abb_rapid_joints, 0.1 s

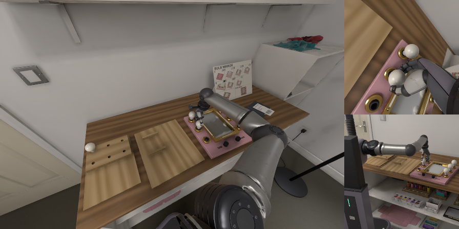R joints 115 94 66 90 -99 -85 28, 371 -492 88, -43 21 -88, 73 -49 -48, 39, tips 11 13 105, 20 65 105, 5 64 106, -8 36 47. Torso joints 704. Base. Head -40 43. Camera 114 -57 603, 56 -47 -68, -64 -76 0
MoveAbsJ [114.7,94.1,65.9,89.7,-98.8,-84.7,28.1], vmax, fine, tool0;
g_MoveTo 38.8;
Set_thumb [11.5,13.2,104.6];
Set_index [19.8,64.7,105.1];
Set_middle [4.7,64.4,105.5];
Set_ring [-8.2,35.6,46.8];
Set_torso [704.4];
Set_base [0.0,0.0,0.0];
Set_head [-40.1,42.9];

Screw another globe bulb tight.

MoveAbsJ [115.1,94.2,65.6,89.9,-100.9,-90.2,65.3], vmax, fine, tool0;
g_MoveTo 24.3;
Set_thumb [13.8,30.3,101.6];
Set_index [19.0,56.3,104.5];
Set_middle [4.7,55.4,103.4];
